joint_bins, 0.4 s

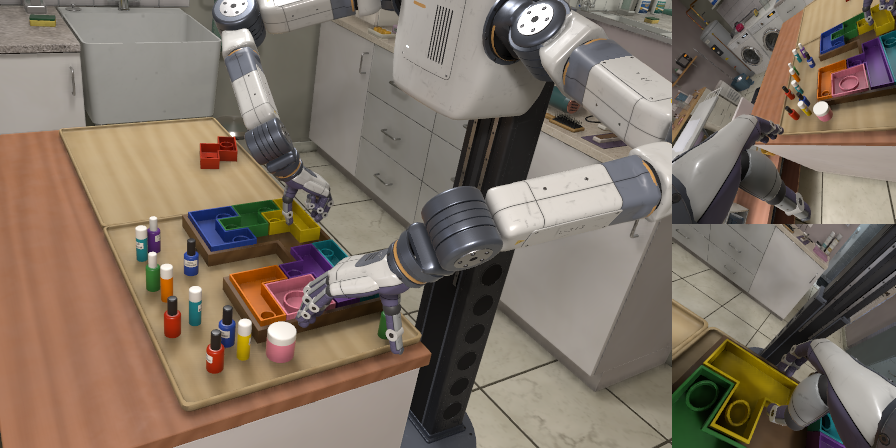R joints 70 23 -113 99 -77 76 71, 301 -90 55, -1 -5 -100, -100 -4 1, 47, tips 14 15 124, 24 77 125, 6 77 126, -10 43 56, -22 42 51. L joints 38 81 -51 94 113 -53 -57, 479 420 198, 0 0 -100, -57 82 0, 96, tips 15 12 123, 21 -106 124, 4 -106 125, -13 -107 122, -28 -104 102. Torso joints 871. Base. Camera 854 953 715, -45 -74 -49, -88 46 12

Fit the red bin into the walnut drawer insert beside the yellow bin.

134 162 133 145 134 121 138 255 128 108 127 128 147 127 128 149 127 128 127 134 128 126 132 128 128 128 129 127 128 129 255 128 128 128 128 128 128 128 128 128 128 128 128 128 128 128 128 128 128 128
